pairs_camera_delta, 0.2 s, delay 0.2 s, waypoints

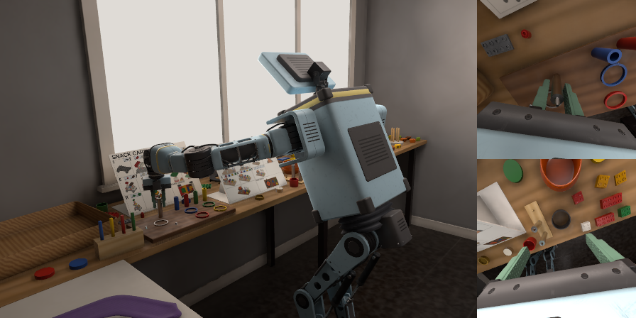R 365 -77 1999, 4 97 22, 83 -16 53, 110. L -333 191 1499, 4 97 23, 98 -8 17, 27. Base. Camera 584, -4 -97 -22

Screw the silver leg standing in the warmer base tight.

R: position x=+0 y=+1 z=+0 rotation rx=+0.1 ry=+0.0 rz=+0.1 | L: position x=+1 y=+0 z=+0 rotation rx=-2.0 ry=-49.3 rz=-11.7 | base forward=+0 left=+0 turn_left=+0.0
